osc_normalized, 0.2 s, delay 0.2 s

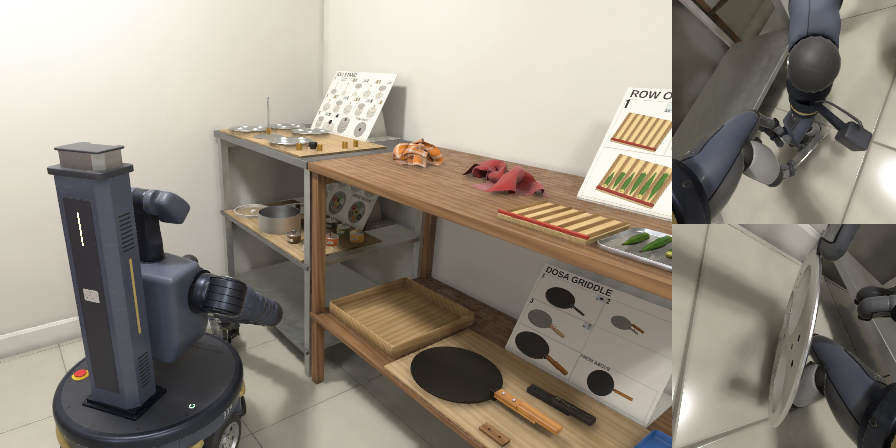R 533 86 16, -6 -2 -100, 94 34 -7, 24, tips 15 27 125, 24 68 126, 6 65 125, -10 40 66, -21 39 60. L 534 141 171, -3 9 -100, -34 94 9, 29, tips 15 -26 124, 24 -70 126, 6 -70 126, -10 -40 66, -22 -39 60. Base. Camera -976 -900 1168, 90 30 -33, 33 -95 2

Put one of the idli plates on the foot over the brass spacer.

[0.004, -0.008, 0.001, 0.000, 0.000, 0.000, 0.51, 0.000, 0.000, 0.000, 0.000, -0.006, -0.004, 0.000, 0.000, 0.000, 0.000, 0.000, 0.000, 0.000, 0.000, 0.000, -0.002, -0.009, 0.005, 0.003, 0.004, 0.001, 0.73, -0.002, 0.007, 0.002, 0.000, 0.000, 0.000, 0.000, 0.000, 0.000, 0.000, 0.000, 0.000, 0.000, 0.000, 0.000, 0.000, 0.000, 0.000]
